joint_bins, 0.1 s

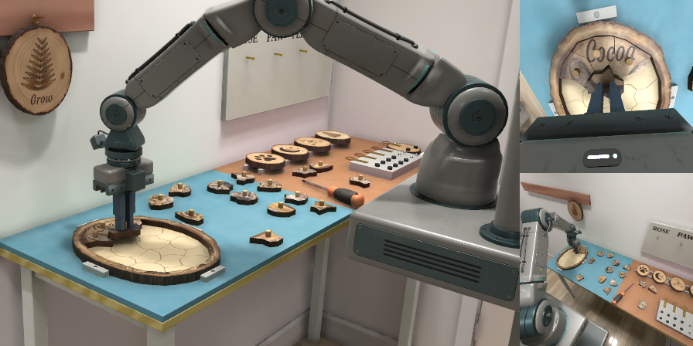R joints -35 59 -8 75 10 48 30, 601 312 825, 0 -1 -100, -10 -99 1, 9. Torso joints 544. Base. Camera -277 1208 1331, 51 -80 -30, -83 -55 6

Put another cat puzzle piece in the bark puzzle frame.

128 129 128 128 128 127 128 1 128 128 128 128
